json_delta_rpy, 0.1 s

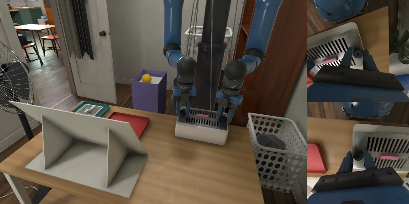R 396 -85 88, 0 0 -100, -25 97 0, 34. L 397 100 88, 0 0 -100, 47 88 0, 34. Base. Camera 1150 4 562, -83 -25 -49, -29 96 0

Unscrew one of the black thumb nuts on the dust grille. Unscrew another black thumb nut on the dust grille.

{"right": {"position": {"x": 0.3, "y": -0.1, "z": 0.6}, "rotation": {"roll": 0.0, "pitch": 0.0, "yaw": -11.9}}, "left": {"position": {"x": 0.8, "y": -0.4, "z": -0.1}, "rotation": {"roll": 0.2, "pitch": -0.1, "yaw": -11.4}}}
